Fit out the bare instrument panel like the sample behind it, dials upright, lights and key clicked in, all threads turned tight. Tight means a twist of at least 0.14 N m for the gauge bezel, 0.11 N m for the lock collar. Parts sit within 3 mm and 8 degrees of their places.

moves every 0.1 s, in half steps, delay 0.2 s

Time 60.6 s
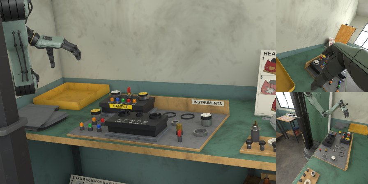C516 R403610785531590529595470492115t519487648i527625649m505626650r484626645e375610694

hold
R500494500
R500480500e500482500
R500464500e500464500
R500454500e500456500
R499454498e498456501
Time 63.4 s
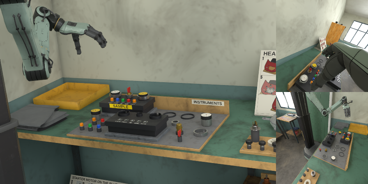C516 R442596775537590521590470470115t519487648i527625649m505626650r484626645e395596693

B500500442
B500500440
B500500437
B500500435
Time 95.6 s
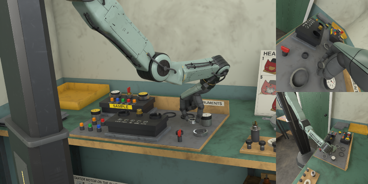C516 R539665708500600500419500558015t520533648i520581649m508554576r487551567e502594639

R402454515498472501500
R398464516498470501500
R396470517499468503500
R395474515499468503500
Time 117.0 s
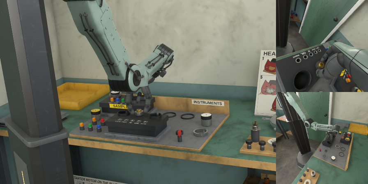C516 R486658716500600500400500508016t520532648i520581649m508552588r487548578e478602642

R501500497500588500500t503530490i505472490m500500496r500500497
R499500498500592500500i504471490m500500496r500500497
R499502498502588499500m500500496r500500497
R499502498502582499500m500500496r500501497
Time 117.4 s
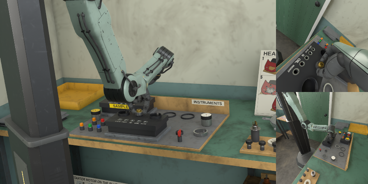C516 R486658716500600499424500564014t518533648i522580650m508552582r487549573e471610626

R500500500502576499500
R500500500501572497500m500501497r500501497
R500500500501566497500
R500500500502562499500
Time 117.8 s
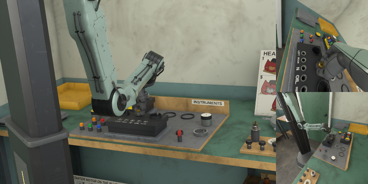C516 R486658715500600499473500596014t519533648i521580650m508553578r487550570e462614612

R500500500500560500500t505529490m500501498r500502499
R500500500499558498500
R500500500499556498500
R498500501502556499500
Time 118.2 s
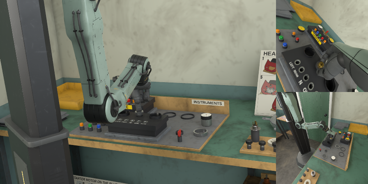C516 R486658715500600500513501599015t520533648i521580650m508554576r487551568e457615605

R498500501502556499500
R498500501500558500500
R499502503497560499500
R501502502497560499500
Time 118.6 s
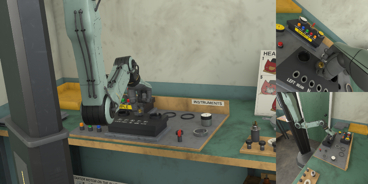C516 R486658715500600501554500584015t521533648i521580650m508554575r487552568e456615604

R501500502500564500500
R499500503500568500500
R501500502497572499500
R501502502497578499500
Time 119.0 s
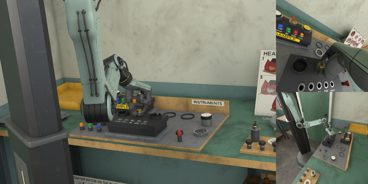C516 R486658715500600501590500544015t518532648i521580650m508554575r487552568e456614612

R500500500498584501500t508531490i504472490r500500499
R500500500498580501500
R501502502498566501500
R501500502496544502500t513531490
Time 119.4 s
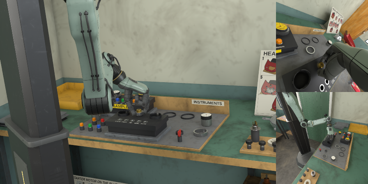C516 R486658715501600501599500486015t514532648i522579650m508554575r487552567e455611629

R500500500496520502500
Rt515531490i502474490
hold
Rt515530491i502474491
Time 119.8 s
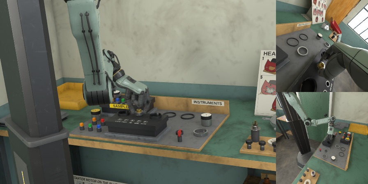C516 R486658715501600500594499467015t514532648i523579650m508554575r487552567e455608635

Rt507515497i501488497
R500500500t499500500i501500500
Ri501500500
Rt500500499i500501500
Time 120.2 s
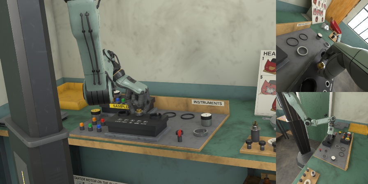C516 R486658715500600500595500467017t513531648i523580650m508554575r487552567e455608635

Rt501500500
Rt501499500i500501500
Rt502495500i500505500m500500501r500499501
Rt504493500i498508500m500499507r500498506
Rt505495501m500497509
Rt504499501i498502500m500498509r500499507
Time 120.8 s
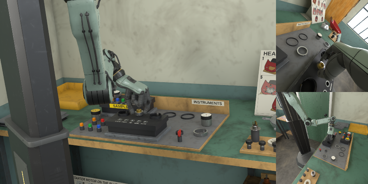C516 R486658715500600500594500467023t514527648i523584650m508554576r487551568e455608636

R500494500m499500507r500499507
R500486500t501500500i499500500
R495472504t501496500i499504500m500501503
R490456511503498501500r500500502
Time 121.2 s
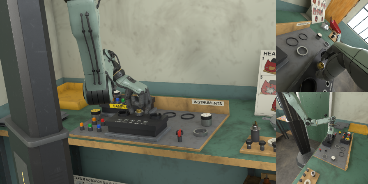C516 R486657715500600500594500467026t519524649i520588650m508552587r487549577e455608636

R471456528509494500500
R449472548516490502500t500499500
R438490558519486503500
R433500556520486502500
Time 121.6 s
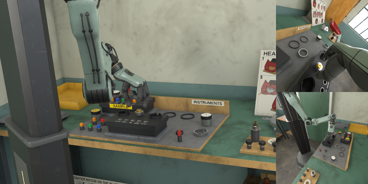C516 R482649720500600505595502470032t519521649i519592650m508553589r487549580e453607638

R432504554524486500500
R432508549526484500500
R429510546524484500500
R425512544524486500500
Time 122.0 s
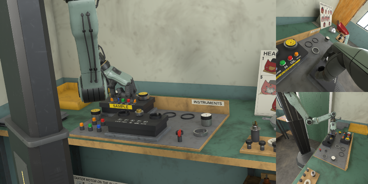C516 R467649733498598521598506481032t519521649i519592650m508553589r487549580e448607639

R420516541520488500500
R416518539513492499500
R420518533508496499500
R428516525504498500500
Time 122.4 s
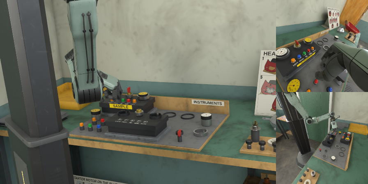C516 R447652744496593536599507492032t519521649i519592650m508553589r487549580e442605640

R442512517
R459510511
R475506507
R484502503
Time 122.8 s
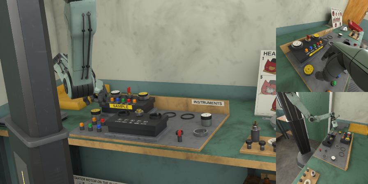C516 R434655749496593538600507493032t519521649i519592650m508553589r487549580e436602645

R492502501
hold
R500500500
hold
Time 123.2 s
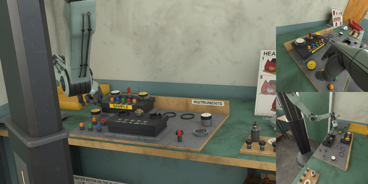C516 R431656749496593538599507493032t519521649i519592650m508553589r487549580e435601646

hold
R505506515499500498500
R507514532498500495500
R508522538497502493500
R507530536495502493500
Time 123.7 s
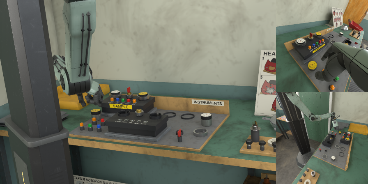C516 R433658754498593536600505493032t519521649i519592650m508553589r487549580e434599650

R506532534495502493500
R504530524498500495500
R502532510t500501500
R502530499t500504500i500496500
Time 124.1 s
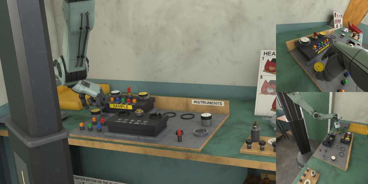C516 R434665760503594534600500492032t519521649i519592650m508553589r487549580e431590661

R501516497t500505500i500495500
R500508500t500505500i500495500
Rt500504500i500495500
R500502500t500502500i500497500
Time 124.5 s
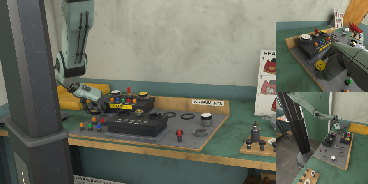C516 R434669760503594534600500492026t519525649i519588650m508553589r487549580e430588663

Rt500507499i501492499m500500498r500500497
Rt501513497i502487497m500500496r500500496
Rt501515497i502485497
Rt501516497i502484497m500500496r500500497
R502496499i502485497m500500496r500500497
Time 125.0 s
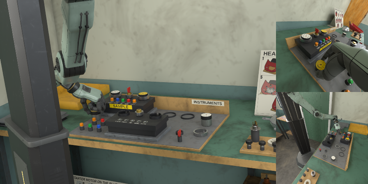C516 R434669760503594534600500492024t520526649i520586650m508553586r487549577e430588663

R501488497m500500496r500500497
R508480494499496498500t501516497m500500496r500500497
R520476487497490499500m500500496r500501497
R530474478497488499500
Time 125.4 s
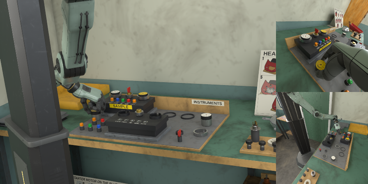C516 R434668760503594534600500493024t520526649i520586650m508553581r487549573e431590661

R534472474497484499500m500501497r500501497
R537472471497480497500
R543472468497476497500m500501498r500501497
R545472467495474498500
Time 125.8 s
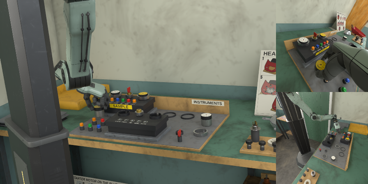C516 R441662755500595531600499504024t520526649i520586650m508553577r487550570e438600649

R550470465495470498500
R553468462495464498500
R558468457495460498500
R560468457495456498500
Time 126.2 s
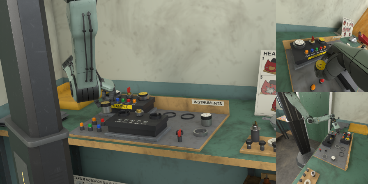C516 R453655746494596526596498529025t520526649i520586650m508554576r487551567e447608634

R560468457496454500500
R560470457496452500500
R560472458498452501500
R559474459499454503500
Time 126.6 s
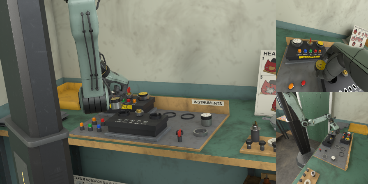C516 R464648737487597520582500557025t520526649i520586650m508554576r487551567e454613619

R560476457499454503500
R560476457499454503500
R561478456500456504500
R563480455501456506500
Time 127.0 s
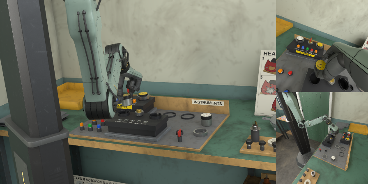C516 R477643727479597513557502582025t520526649i520586650m508554576r487551567e459614612

R564484452502456505500
R570490450502456505500
R573500446503458507500
R564516452503464507500
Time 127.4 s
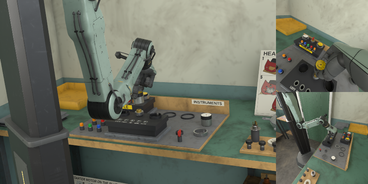C516 R491639716472596506526502596025t520526649i520586650m508554576r487551567e464614613

R549534463501472506500
R530536478500482504500
R509530492501490502500
R500520500
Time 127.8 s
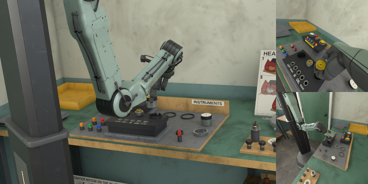C516 R504644706466594500501500600025t520526649i520586650m508554576r487551567e471613615

R500512500
hold
hold
hold
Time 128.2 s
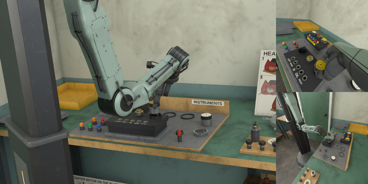C516 R504647706466594500499500600025t520526649i520586650m508554576r487551567e471613615

hold
hold
R498506501500498500500
R498514501500496500500
R498524501500496500500
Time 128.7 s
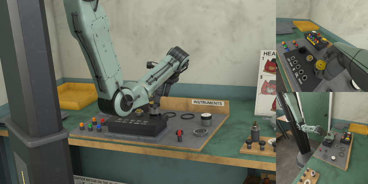C516 R504648706466594500498500600025t520526649i520586650m508554576r487551567e471613615

R500530500
R499532498
R500526500
R500518500
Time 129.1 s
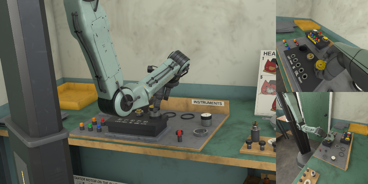C516 R503654706466594499496500600025t520526649i520586650m508554576r487551567e471613615

R500510500
hold
hold
hold
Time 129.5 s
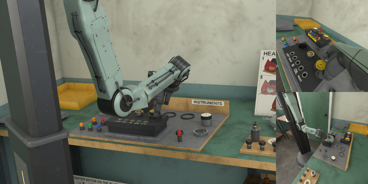C516 R503657706466594499497500600025t520526649i520586650m508554576r487551567e470613614

Rt501512498i501489498r500501500
Rt500504499i500496499
Rt500499500i500501500r500499500
Rr500499500
Rt500499500
Rt500499500i500501500
Rt500497500i500503500
Rt500496500i500504500
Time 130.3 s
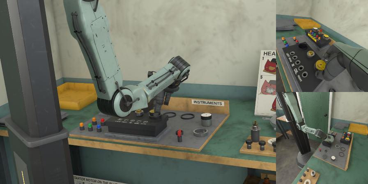C516 R503657706466594499497500600029t519523649i519588650m508554576r487551567e470613614

Rm500499502r500500502
R500498500t500499500i500501500m500499507r500499506
R500490500m500498509r500497507
R504480498499502498500m500499509r500498508
R519472498498508496500m499500506r500499506
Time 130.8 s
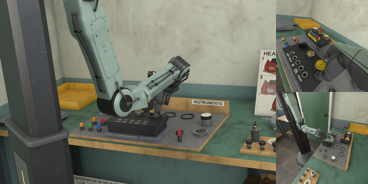C516 R503656706466594499497500600032t519520649i519591650m508552582r487549573e470613614

R536468497499518492500m499501504
R556480493499534483500r500501502
R570496491499548477500
R570504491502556475500m500500501r500500501
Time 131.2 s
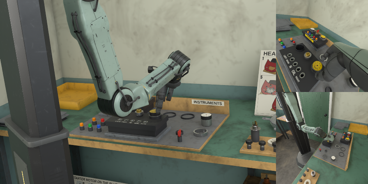C516 R509651706471596502507501600032t519520649i519592650m508552588r487548578e470613613

R567506493507558475500
R564508492509560474500
R562510493509560476500
R560510493513556479500
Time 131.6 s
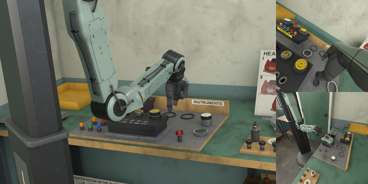C516 R528652704494599513552492585032t519520649i519592650m508552589r487548580e463615606

R559510494516552482500
R556510493517548484500
R556510493518542486500
R550510495515532489500
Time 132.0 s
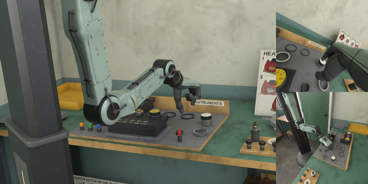C516 R540654703511597522577478560032t519520649i519592650m508552589r487548580e459615603

R540508498509522492500
R528506499507514495500
R516504497503508497500
R508502499501504497500
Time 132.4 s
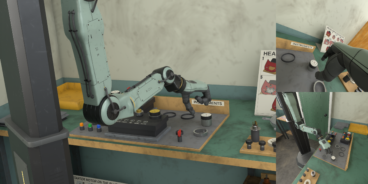C516 R551655703523594527586468540032t519520649i519592650m508552589r487548580e460615604

hold
R500500500
hold
hold
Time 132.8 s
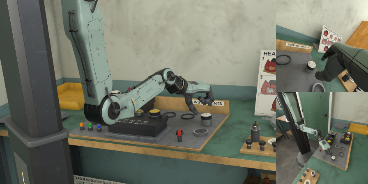C516 R552655703525593528587466537032t519520649i519592650m508552589r487548580e460615604

R503504507495500502500
R507506516489502505500
R510506524483502505500
R511508526477502508500
R510508528472502510500
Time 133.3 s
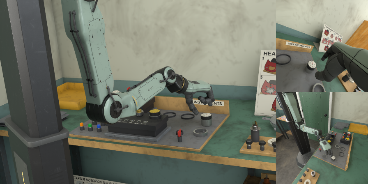C516 R553656705523595522588470538032t519520649i519592650m508552589r487548580e464614610

R510510528470502511500
R510510528470502511500
R511514526470502511500
R510522524472502510500
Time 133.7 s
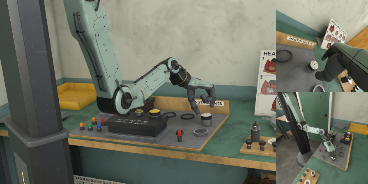C516 R555659710516599501590485541032t519520649i519592650m508552589r487548580e473610624

R507530521477502508500
R503532512486500504500
R502530504t500502500i500498500
R500520500t500505500i500495500
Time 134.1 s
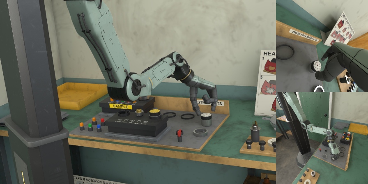C516 R557664714509598482591500541032t519520649i519592650m508552589r487548580e479605636

R499510498t500505500
R499506498t500505500i500495500
R500504500t500504500i500499500
Rt500504499i500495499r500500499
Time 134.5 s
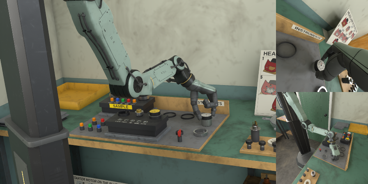C516 R557668714509598481591500542027t519524649i520588650m508552589r487548580e480605636

Rt501509498i501489498m500500497r500500497
Rt501514497i502484497m500500496r500500496
hold
Rt501515497i502485497m500500496r500500496
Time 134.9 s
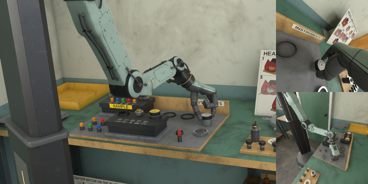C516 R557669714509598481591500542024t519526648i520587650m508552587r487548578e480605636

R500492500m500500496
R496484500500498500500r500500497
R477474503502486504500m500500496r500501497
R454464505501472506500
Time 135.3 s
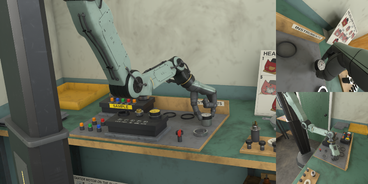C516 R557668714509598481591500542024t519526648i520586650m508552582r487548573e479605635

R434458505501458508500m501500496r500501497
R424458505505446511500
R422460506506436513500m500501497r500501498
R423462508505432511500
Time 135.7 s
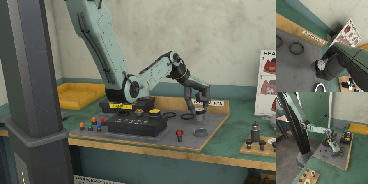C516 R546660715509598485577503563024t519526648i520586650m508552578r487549570e474609627

R424466507505430511500m500501499r499502499
R428468505505428511500
R431468506506426508500
R429470507506426508500
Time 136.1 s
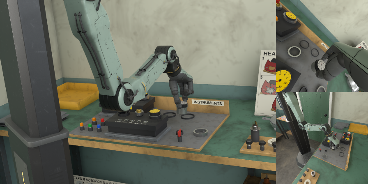C516 R527651717507600493528504596024t519526648i520586650m508554576r486551568e471611621

R430472504506426508500
R431474506507424506500
R429476507508424503500
R429476507507426501500
